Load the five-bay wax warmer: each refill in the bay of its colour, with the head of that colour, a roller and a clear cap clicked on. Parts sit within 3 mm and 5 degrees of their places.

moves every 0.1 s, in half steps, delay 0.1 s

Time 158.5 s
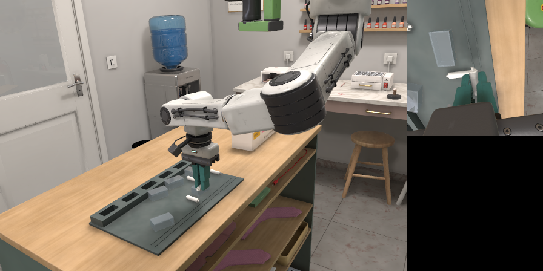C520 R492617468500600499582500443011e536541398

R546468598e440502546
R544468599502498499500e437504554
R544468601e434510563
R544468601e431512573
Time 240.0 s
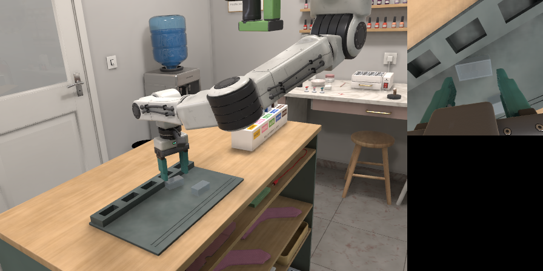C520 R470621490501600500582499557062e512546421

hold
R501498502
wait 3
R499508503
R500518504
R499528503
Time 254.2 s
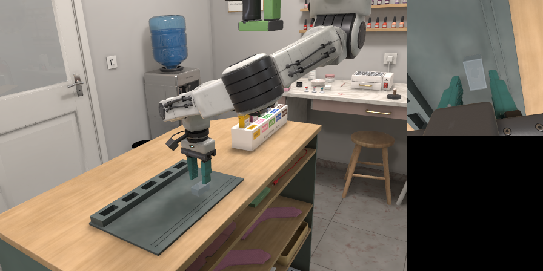C520 R489621481500600500575500433041e519534409

R500526500
R500532500
R500528500
R500520500
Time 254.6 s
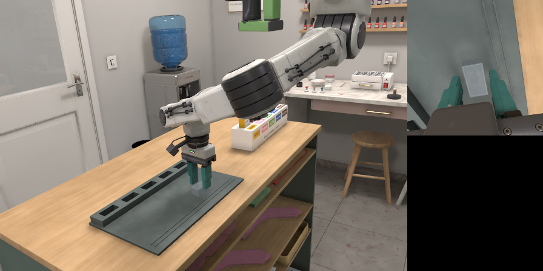C520 R489626481500600500575500433041e519538410

hold
hold
hold
R500500500500500500460
hold
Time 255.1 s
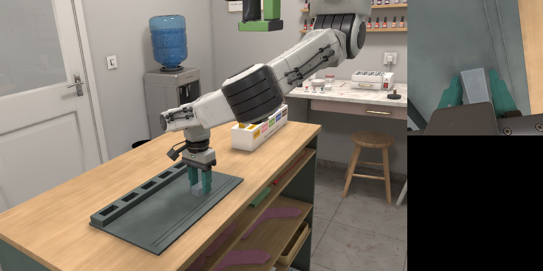C520 R489629481500600500575500433041e519539410

hold
hold
hold
hold
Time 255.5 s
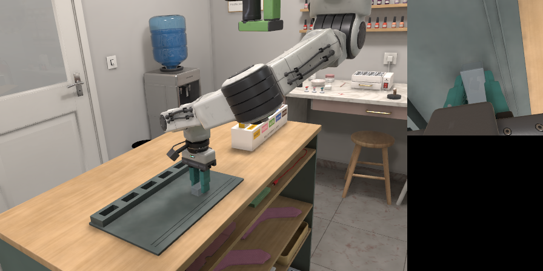C520 R489629481500600500575500433029e519539410

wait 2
R502482499
R503460501
R506432511
R511412524
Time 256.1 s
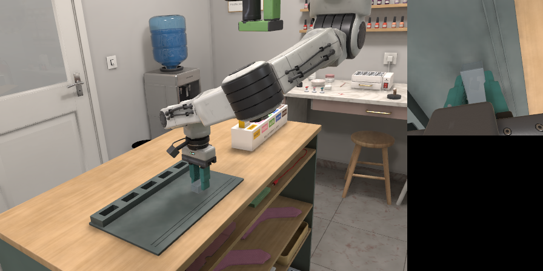C520 R490623481499600500575500433028e519535409

R524404540e479444512
R533410554499498498500e470446522
R539422569
R545434579e457492546
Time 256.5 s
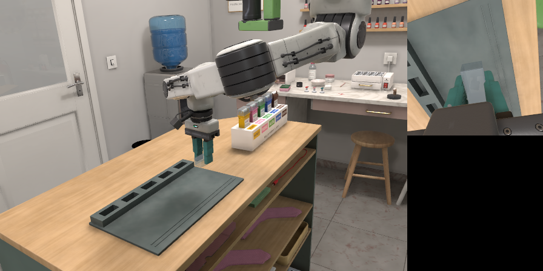C520 R494606489499600500575500434028e516526412

R550446586500498500500e455524557
R551456590502496499500e455548568
R552464592e453552586
R552470594500498500500e450538600
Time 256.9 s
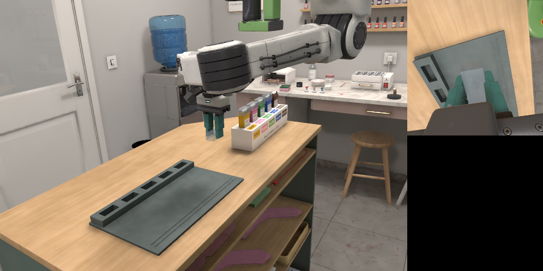C520 R504594506500600500576500435028e506529424

R553476595500496500500e450512611
R556480597e454496616
R556484597500498500500
R556486597500498500500
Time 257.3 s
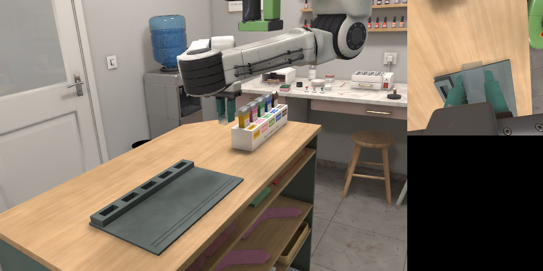C520 R515588526500600500578500437028e496533446

R556490598500496500500
R556490598
R556490597502498499500e499494622
R556490597502498499500e506490618
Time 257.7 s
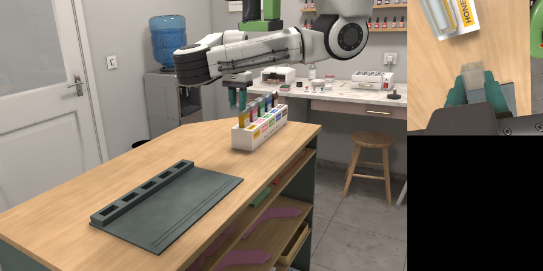C520 R528586550500600499579500439028e491533480

R556490597e514490617
R556492598500498500500
R554490597500496500500
R554490597
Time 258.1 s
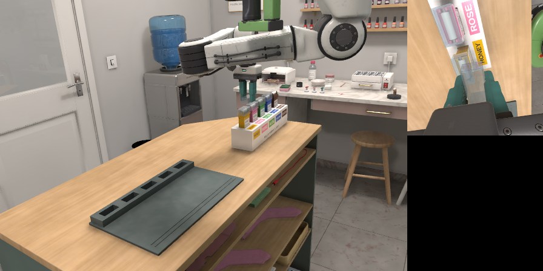C520 R539584568500600499580499440028e494531500

R556490597503496501500e543488602
R556490598e547486596
R556490597502498499500e555486595
R556490597502498499500
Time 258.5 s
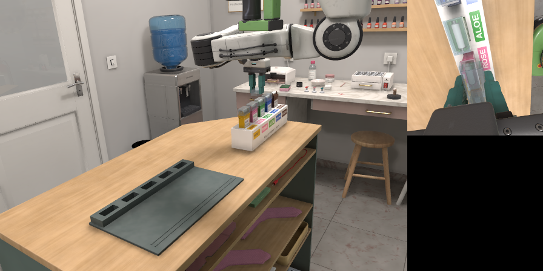C520 R550582589500600499581500442028e503529522

R554492597
R554494597501498502500
R554498597501496502500
R556504597502496499500e586490576
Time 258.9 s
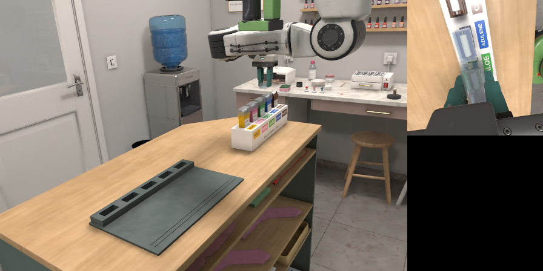C520 R562581610500600499582499443028e517528541

R552520592e587496568
R544532584503498501500
R527538556503498501500
R512536527
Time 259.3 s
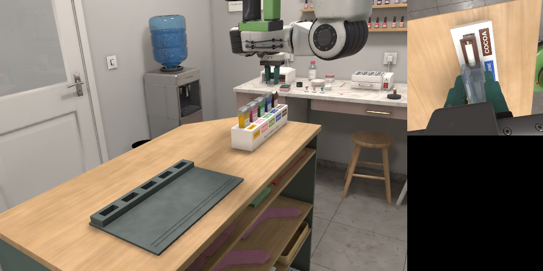C520 R573584629500600499583499445028e536527556

R501524508
hold
hold
hold
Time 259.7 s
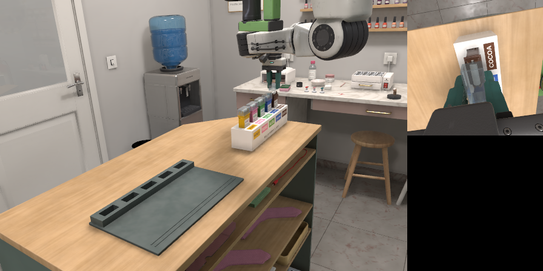C520 R575589633500600500584500445028e540530558

R497504499510500492500
R499508496520500486500
R496510495517500489500
R501510497
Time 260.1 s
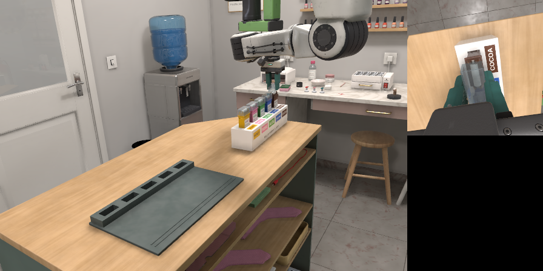C520 R575591632506599509584500445028e535532554

R503508501
R501508504
R501508502496500501500
R502510499493500505500
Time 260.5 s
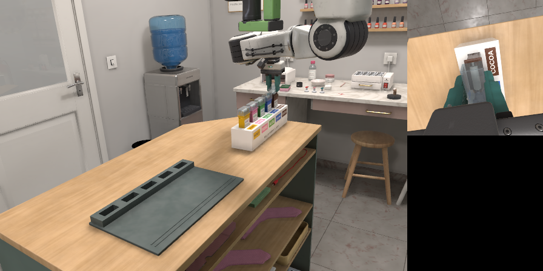C520 R575592633506599510584500445028e533534553

R502510499488500509500
R500510500485500510500
R500512500488500507500
R500516500495500504500
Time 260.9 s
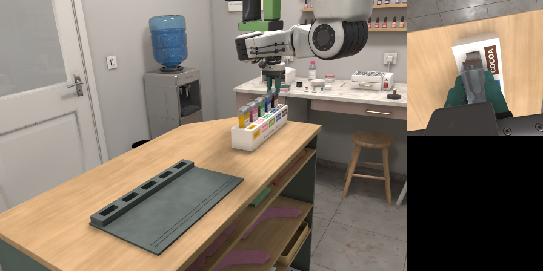C520 R575595633501600501584500445028e539534557

R500526500
R499532498
R499534498
R499532498
R500518500
